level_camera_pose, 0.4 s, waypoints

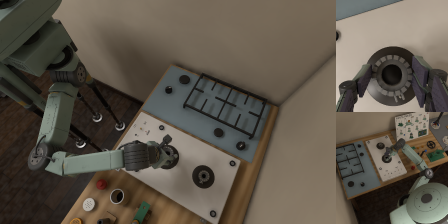R -23 749 196, 31 91 28, 67 0 -74, 57. Base. Camera 835, -2 89 45, 100 2 0
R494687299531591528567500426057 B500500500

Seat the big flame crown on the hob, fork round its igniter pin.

R494688298531591528568500426051
